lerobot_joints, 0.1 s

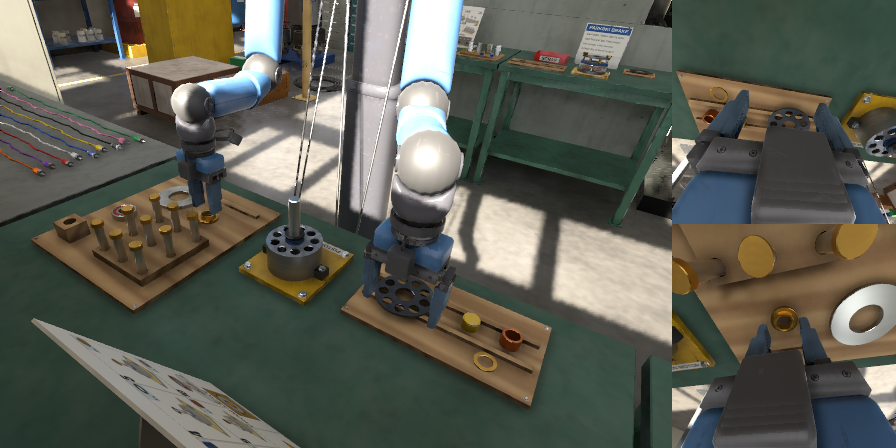R joints -18 4 94 0 -98 17, 448 -98 40, 0 1 -100, 1 -100 -1, 43. L joints 24 21 81 0 -103 -24, 523 409 97, 0 0 -100, 0 -100 0, 94. Torso joints 807. Base. Camera 956 550 516, -71 -43 -55, -55 83 5
{"right_j1.pos": -17.5, "right_j2.pos": 4.4, "right_j3.pos": 94.1, "right_j4.pos": 0.3, "right_j5.pos": -98.1, "right_j6.pos": 17.2, "right_grip.pos": 46, "left_j1.pos": 23.5, "left_j2.pos": 21.2, "left_j3.pos": 81.5, "left_j4.pos": 0.0, "left_j5.pos": -102.7, "left_j6.pos": -23.5, "left_grip.pos": 100, "t1.pos": 807.4, "forward.pos": 0.0, "left.pos": 0.0, "turn_left.pos": 0.0}

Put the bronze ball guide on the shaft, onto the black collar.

{"right_j1.pos": -17.6, "right_j2.pos": 4.4, "right_j3.pos": 93.8, "right_j4.pos": 0.2, "right_j5.pos": -97.7, "right_j6.pos": 17.3, "right_grip.pos": 46, "left_j1.pos": 23.5, "left_j2.pos": 21.2, "left_j3.pos": 81.5, "left_j4.pos": 0.0, "left_j5.pos": -102.7, "left_j6.pos": -23.5, "left_grip.pos": 100, "t1.pos": 807.3, "forward.pos": 0.0, "left.pos": 0.0, "turn_left.pos": 0.0}
